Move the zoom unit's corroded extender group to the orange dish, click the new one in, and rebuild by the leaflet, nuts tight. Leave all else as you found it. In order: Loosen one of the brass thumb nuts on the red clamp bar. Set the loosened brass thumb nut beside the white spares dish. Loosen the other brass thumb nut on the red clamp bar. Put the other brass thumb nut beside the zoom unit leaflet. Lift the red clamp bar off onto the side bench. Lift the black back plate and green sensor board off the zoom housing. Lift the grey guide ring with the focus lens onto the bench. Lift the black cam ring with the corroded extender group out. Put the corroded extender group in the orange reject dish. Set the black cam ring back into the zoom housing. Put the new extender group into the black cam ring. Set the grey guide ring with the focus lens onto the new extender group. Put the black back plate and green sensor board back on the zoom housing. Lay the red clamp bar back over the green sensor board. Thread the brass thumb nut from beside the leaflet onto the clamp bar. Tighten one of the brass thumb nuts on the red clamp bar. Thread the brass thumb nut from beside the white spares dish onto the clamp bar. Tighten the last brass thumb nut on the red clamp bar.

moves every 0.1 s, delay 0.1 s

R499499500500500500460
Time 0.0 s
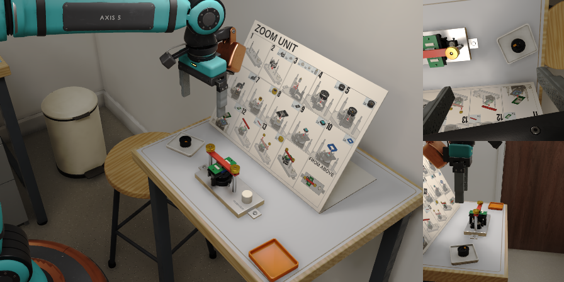C538 R494669491500600500430500572110

R499498497500506500460
R500496493500515500460
R501495489500530500460
R502494486500546500464
R503495485500559500500
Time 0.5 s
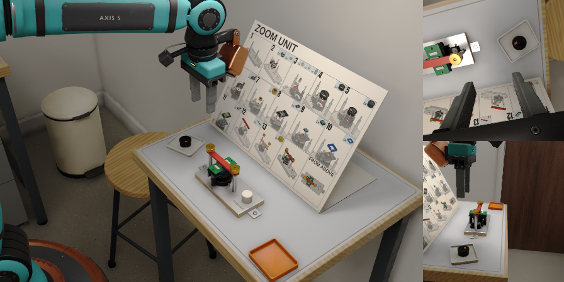C538 R495668489500600500446500584039

R503496485500566500500
R502497485500569500500
R502497485499571500500
R502498485499571500500
R502499485499571500500
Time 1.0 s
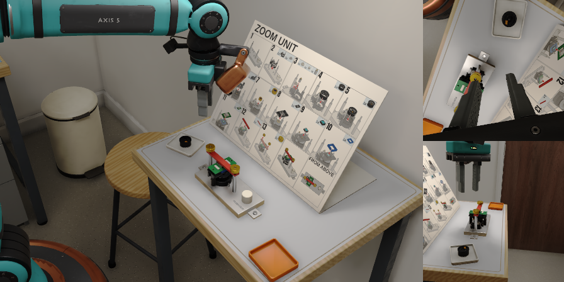C538 R496667483500600500532500595034

R502500485500571500500
R502502485500571500500
R502503485500572500500
R502506486499572500500
R502507488499571500500
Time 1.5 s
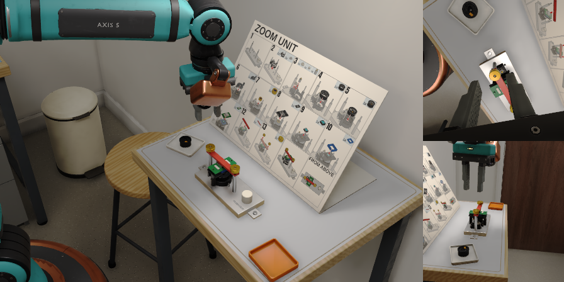C538 R498668477500600501597500526034

R502509490499571500500
R501511492500571500500
R500513493500571500500
R500514495500563500500
R500514497500550500500
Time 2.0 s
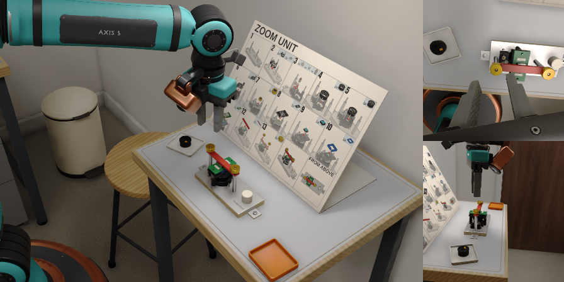C538 R499673473500600500576500435034

R500511498500534500500
R499506499
hold
hold
hold
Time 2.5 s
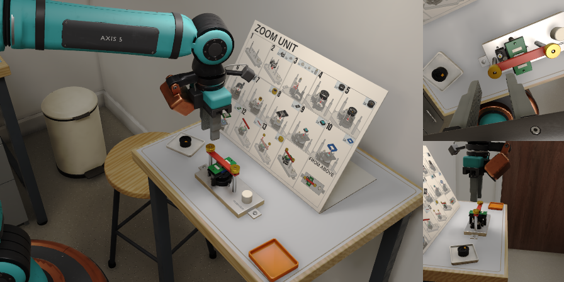C538 R499676473500600500546500411034

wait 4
R498498500
hold
hold
R498498500
hold
hold
R500507499
R502516499500501500500
R502522499
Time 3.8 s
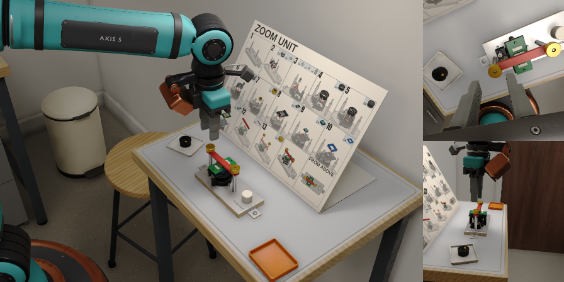C538 R499677473500600500546500411034

R502522500
R500520500
R499518500
R499512500
hold
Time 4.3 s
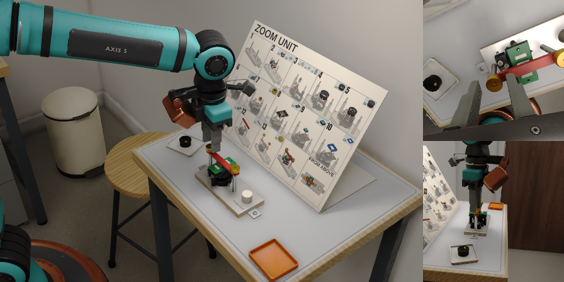C538 R500686473500600500546500411034

hold
hold
hold
R499499500500477499466
R499499500500453499500
R499499500500435499500
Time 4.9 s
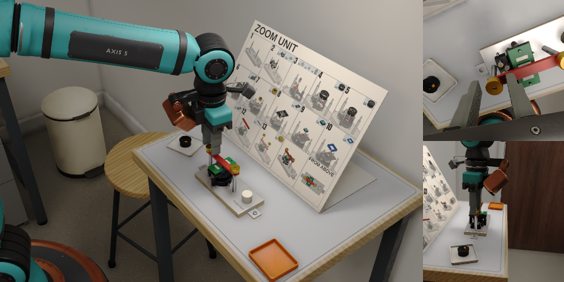C538 R500687473500600500550500413030

R499499499500428500500
R499499499500425500500
R500499499500424500500
R500499499500424499500
R501499499500424499500
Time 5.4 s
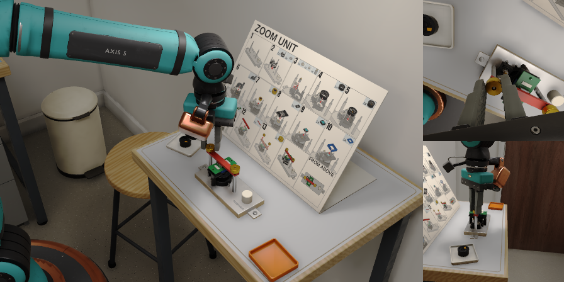C538 R499687473500600500598500479021

R502499499500424499500
R502499499500423499500
R503499499500423499500
R503499499500423498500
R504499499500424498500
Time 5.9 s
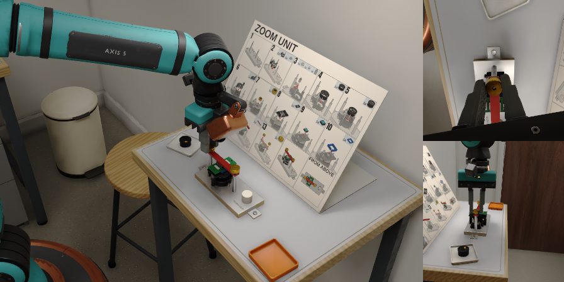C538 R498687473499600500567501574021

R503499500501424498500
R503499501501424499500
R503499501501424499500
R503499501501424499500
R503499501502424499500
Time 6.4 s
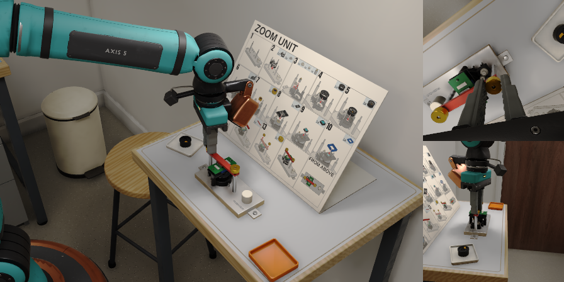C538 R499687472499600499470500595021

R503499502502423499500
R502499502502423499500
R502499502502423499500
R502499502501424499500
R502499502501424500500
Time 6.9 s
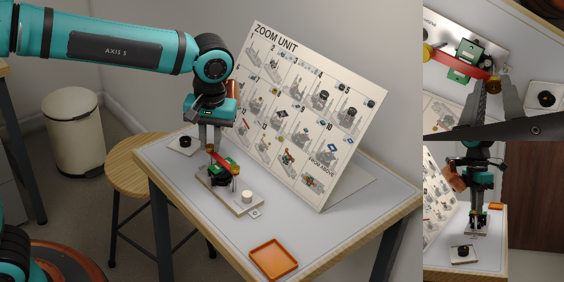C538 R499687472499600499402500522021

R502499502501424500500
R501499502501424500500
R501499502501424500500
R501499502501424500500
R501499502501427500500
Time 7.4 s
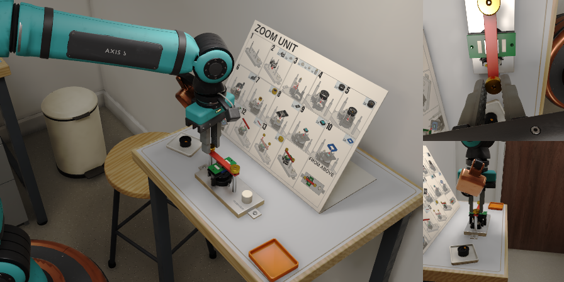C538 R499687472500600499440499420021

R501499502501447500500
R501499502501469499500
hold
hold
hold
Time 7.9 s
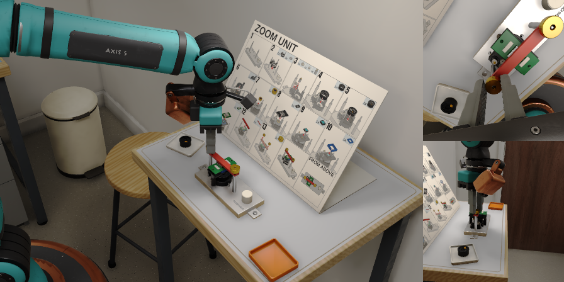C538 R499687472500600499501499400021

hold
R499499500500500500500
hold
hold
hold
R499499500500500500500
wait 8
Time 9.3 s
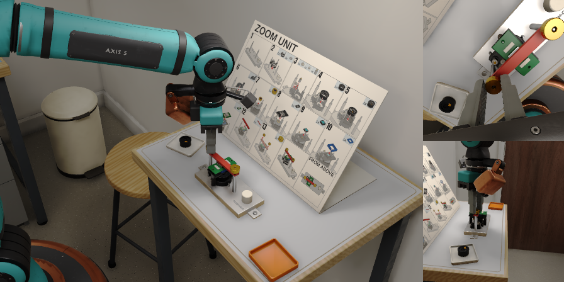C538 R499687472500600499504499400021

R500499500501522499510
R500499501501543499509
R500499501501561499500
R500498501501570499500
R499498500500574500500
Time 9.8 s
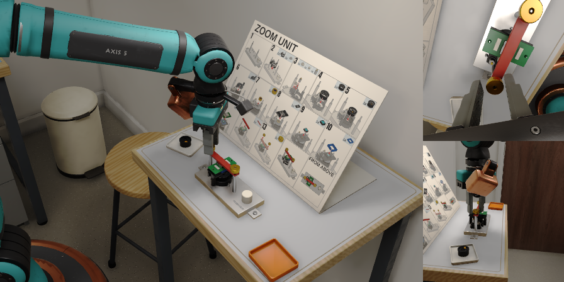C538 R500687472500600500461500408030

R499498500500576500500
R499499500500576500500
R499499500500576499500
R499499500500576499500
R499499500500576499500
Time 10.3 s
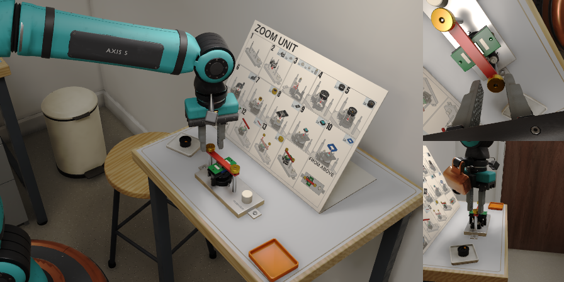C538 R500687472500600500401500487030

R499499500501576499500
R499499500501576500500
R498499500500576500500
R498499500500576500500
R499499500500576500500
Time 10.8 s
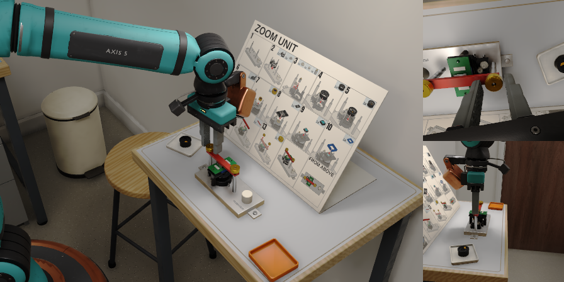C538 R500687472500600500438500579030

R499498500500576499500
R499498500500576500500
R499498500500576500500
R499499500500577500500
R499499500500577500500
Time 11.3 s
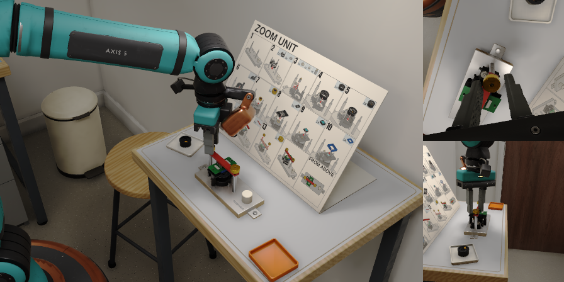C538 R500687473500600501537499593030

R499499500500576500500
R499499500500576500500
R499499500500576500500
R499499500500576500500
R499498500500576500500
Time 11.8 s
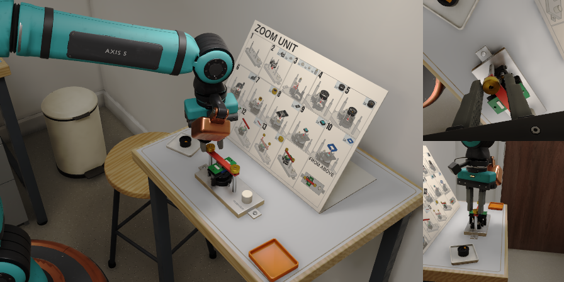C538 R500687473501600500599499515030

R499498500500576500500
R499499500500576500500
R499499500500575500500
R499499500500558500500
R499499500500535500500
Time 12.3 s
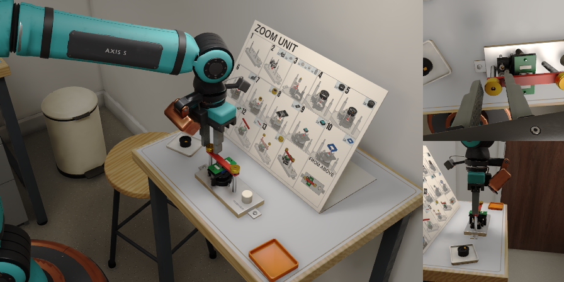C538 R500687473501600500571499429030

hold
hold
hold
hold
R498498500500477500471
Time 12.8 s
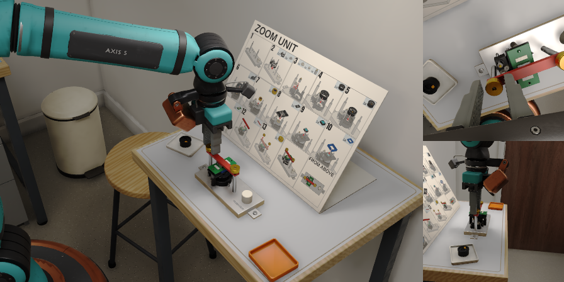C538 R500687473501600500546499411030

R498498500500454500500
R499498499500435500500
R499498499500428500500
R499498499500425500500
R500498499500424500500
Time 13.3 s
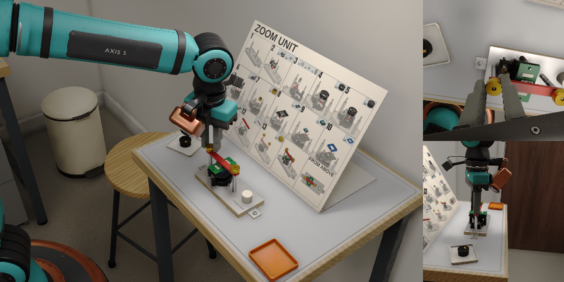C538 R499687473501600500591500459021

R500498498500424500500
R501498498499424500500
R502498498499423499500
R502498498499423499500
R503498498500423499500
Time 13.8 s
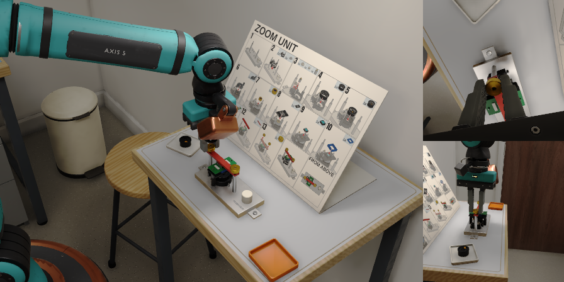C538 R499687473499600500587500549021

R503498499500424499500
R504498499500424499500
R504498500501423498500
R505498500501423498500
R505498501501423498500
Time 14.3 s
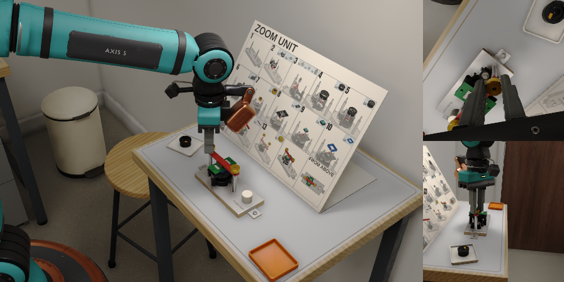C538 R498687472498600499501501600021

R505498501502424498500
R504499502502424498500
R504498502502424498500
R503498503502423499500
R503498503502423499500
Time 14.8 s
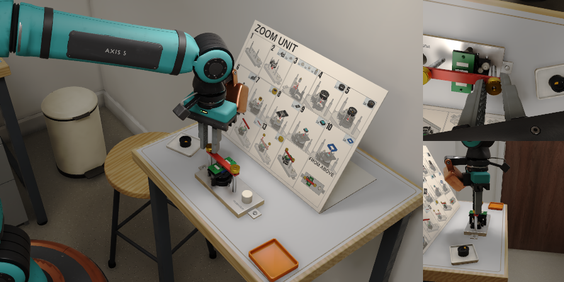C538 R499687472499600499414500552021

R503498503502423499500
R502498503502424500500
R502498503502424500500
R501498503501424500500
R501498503501423500500
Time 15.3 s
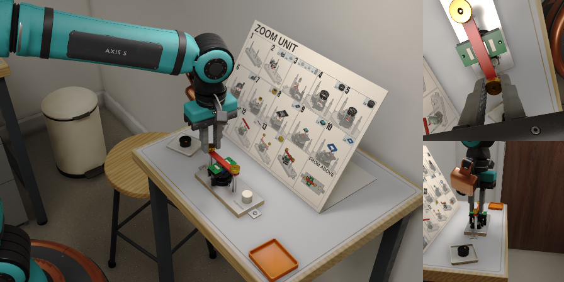C538 R499687472500600499418499443021

R500498503501423500500
R500498503501427500500
R499498502501447500500
R499498502501469500500
hold
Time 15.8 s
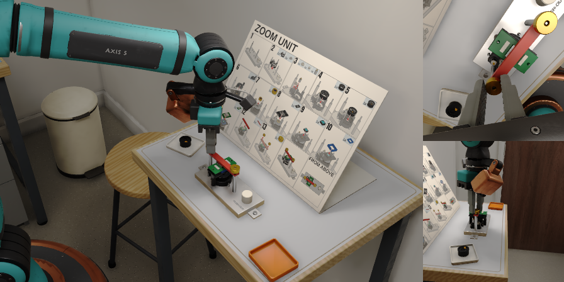C538 R500686472500600499496499400021

hold
hold
hold
R499499500500500500500
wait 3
R499499501501524500510
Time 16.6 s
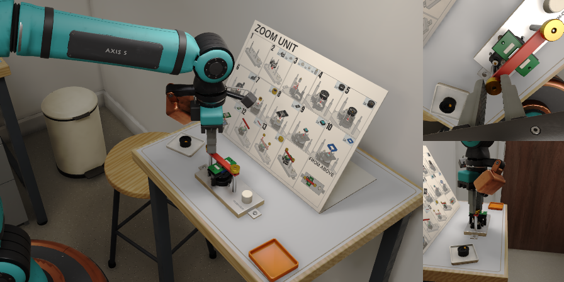C538 R500686472500600499504499400021

R499498501501547500509
R499498501501565500500
R499498500500572500500
R499499500500575500500
R499499500500576500500
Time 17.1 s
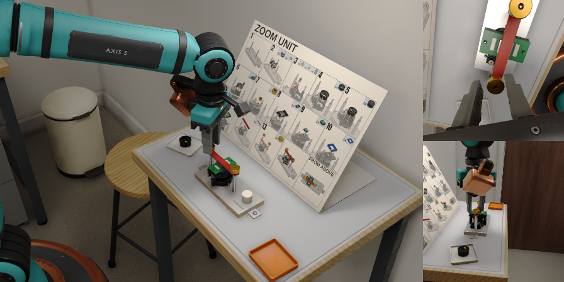C538 R500686472500600500448500414031

R499499500500576499500
R498499500500576499500
R498499500500576499500
R498499500500576499500
R499499500500576500500
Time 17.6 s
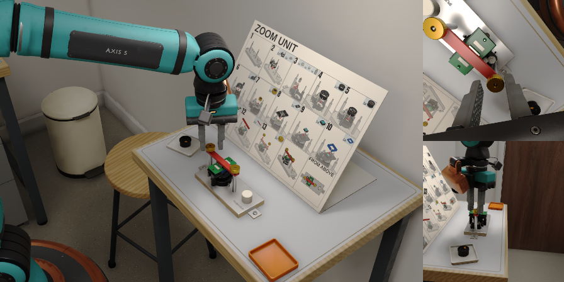C538 R500686472500600500400500501030

R499498500500577500500
R499498500500577500500
R499499500500576499500
R499499500500576499500
R499499500500576499500
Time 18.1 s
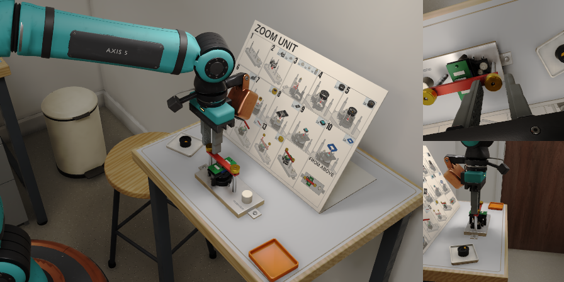C538 R500686472500600500442500582030

R499499500500576500500
R499499500500576500500
R499499500500576500500
R499498500500576500500
R499498500500576500500
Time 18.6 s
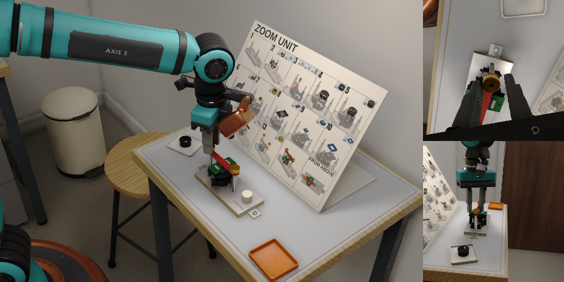C538 R500687473500600500541500591030

R499498500500577500500
R499499500500577500500
R499499500500576500500
R499499500500576500500
R499499500500576500500
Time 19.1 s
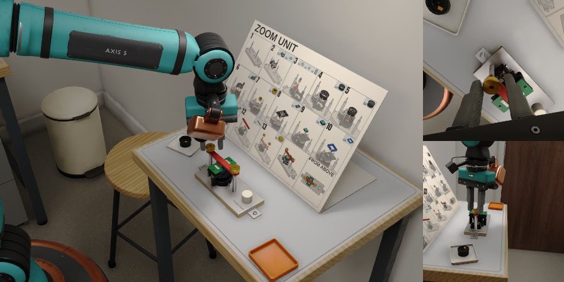C538 R500686473500600500600500500030

R499499500500576500500
R499499500500572500500
R499499500500553500500
R499499500500531500500
hold
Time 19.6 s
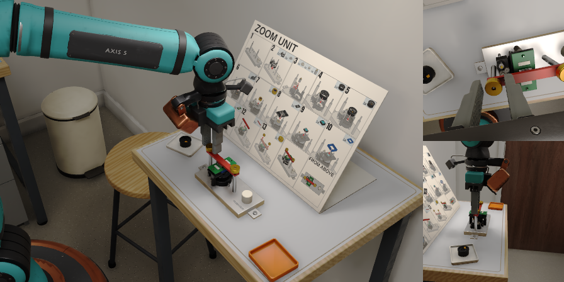C538 R500686473500600500561500421030

hold
hold
hold
R498498499500477500471
R498498499500454500500
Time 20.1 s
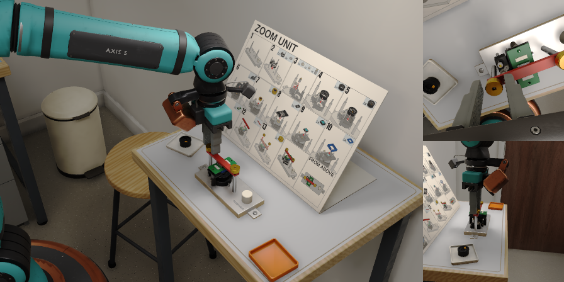C538 R500687473500600500546500411030

R499498500500435500500
R499498499500427500500
R499498499500424500500
R500498499500424500500
R500498498500423500500
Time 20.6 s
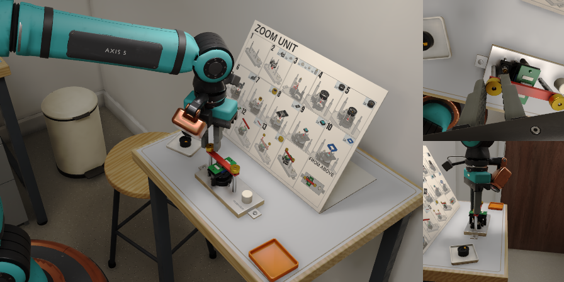C538 R499686473500600500595500469021

R501498498500423499500
R502498498500423499500
R502498498499423499500
R503498498500423499500
R503498499500423498500
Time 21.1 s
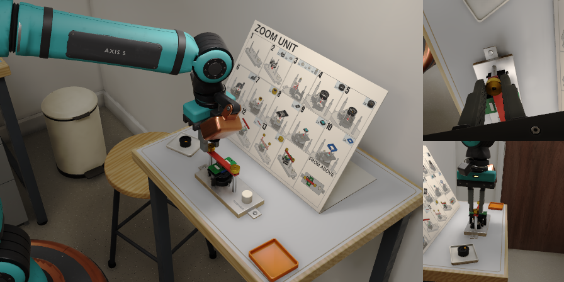C538 R498686473499600501581500558021

R504498499500423498500
R504498500500423498500
R504498500501423498500
R505498501501423498500
R505498501502423498500
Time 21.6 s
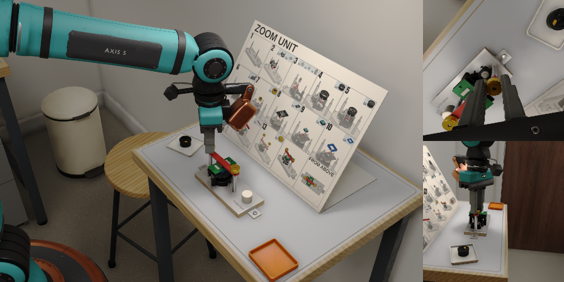C538 R498686472498600499481501598021

R504499502502423498500
R504498502502423498500
R503498503502423499500
R503498503502423499500
R502498503502423499500
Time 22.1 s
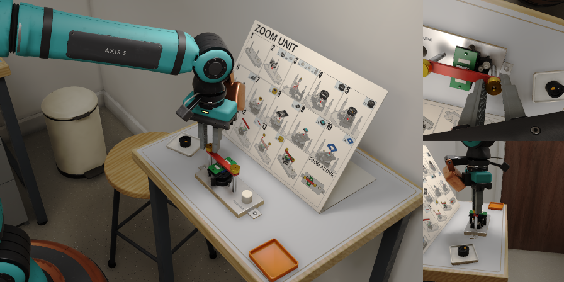C538 R499686472499600499409500542021

R502498503502424500500
R501498503501424500500
R501498503501423500500
R500498503501423500500
R500498503501423500500
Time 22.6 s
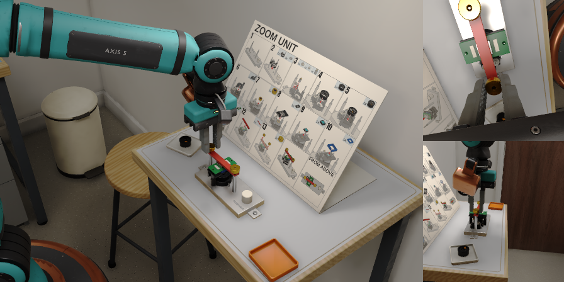C538 R499686472500600499424499435021

R500498503501427500500
R499498502501446500500
hold
hold
hold
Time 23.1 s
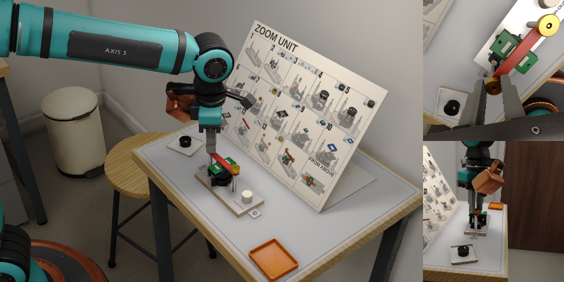C538 R500686472501600500499500400021

hold
hold
R499499500500500500500
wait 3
R499499501501523500510
R499498501501546500509
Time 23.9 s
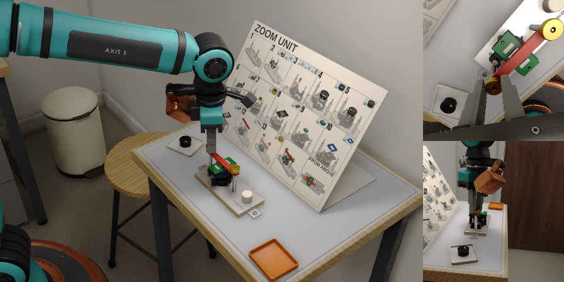C538 R500686472501600500503500400021

R499498501501564500500
R499498500500572500500
R499499500500575500500
R499499500500576500500
R498499500500576500500
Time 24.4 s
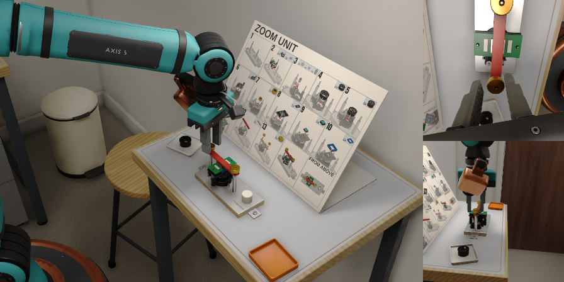C538 R500686472500600500440500420030

R498499500500576500500
R499499500500576499500
R499499500500576499500
R499499500500576499500
R499499500500576499500
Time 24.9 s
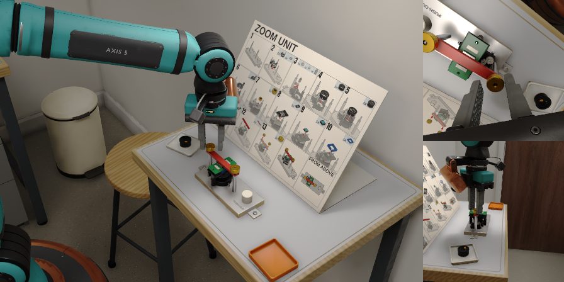C538 R500686472500600500402500522030

R499499500500576499500
R499498500500577500500
R498498500500577500500
R499498500500576500500
R499499500500576499500
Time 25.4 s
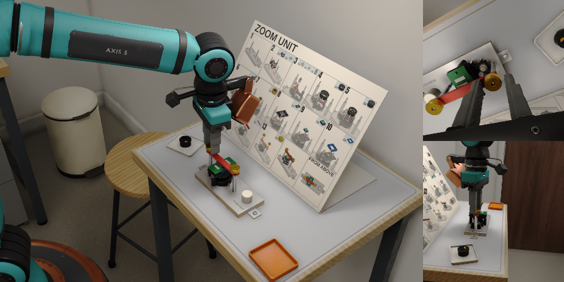C538 R500686472500600500470500595030

R499499500500576499500
R499499500500576499500
R499499500500576500500
R499499500500576500500
R499499500500576500500
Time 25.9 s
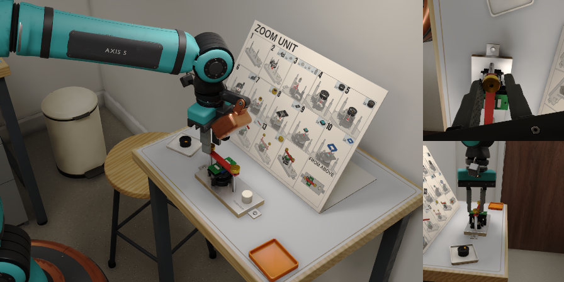C538 R500686472500600500567500574030

R499499500500576500500
R499499500500576500500
R499499500500577500500
R499498500500577500500
R499498500500576500500
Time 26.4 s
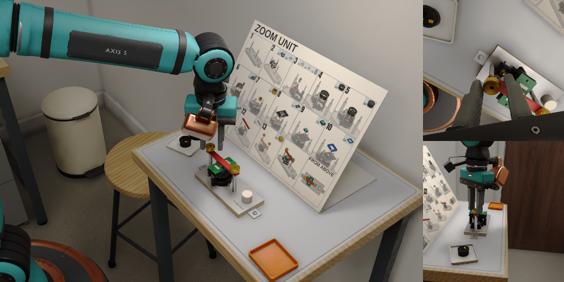C538 R500686473500600500599500490030

R499498500500572500500
R498499500500553500500
R498499500500531500500
hold
hold
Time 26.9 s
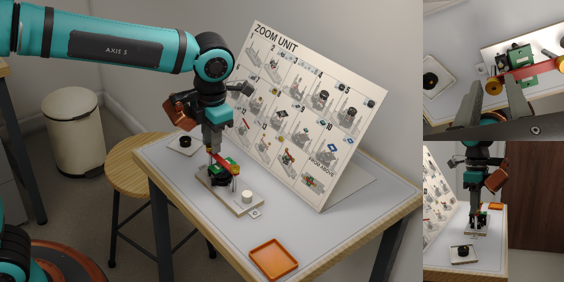C538 R500686473500600500552500414030

hold
hold
R499499499501477500471
R499499500500453500500
R499499500500435500500
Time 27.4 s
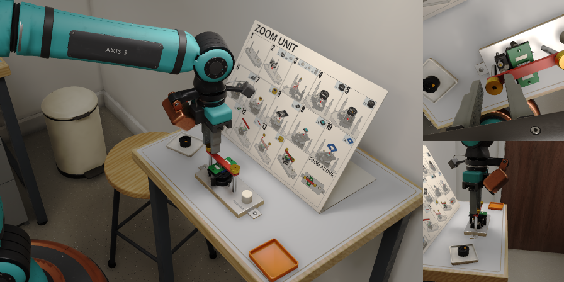C538 R499686473500600500546500411030

R499499500500428500500
R500499499500425500500
R500499499500424500500
R501499499500424499500
R501499499500424499500
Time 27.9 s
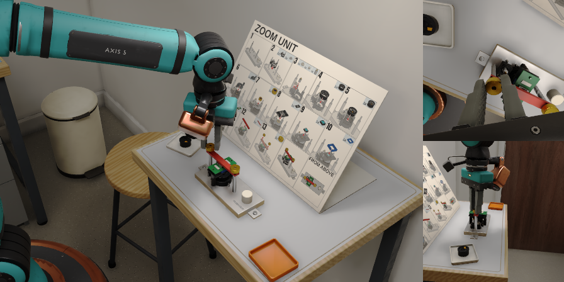C538 R499686473500600500598500479021

R502499499500423499500
R502499499500423499500
R502499499500423499500
R503499499500424499500
R503499499501424498500
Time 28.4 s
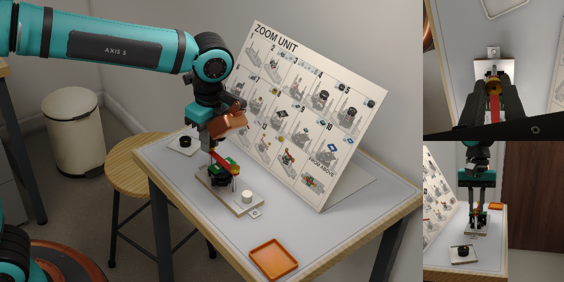C538 R498686473499600500567501574021

R504499500501424498500
R504499500501423498500
R504499501501423498500
R504499501501423499500
R504499502501424499500
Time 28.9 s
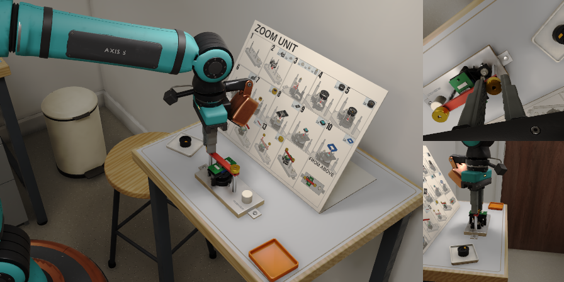C538 R498686472499600499460500592021

R503499502502424499500
R503499502502424499500
R503499502502424499500
R502499503502423499500
R502499503502423500500
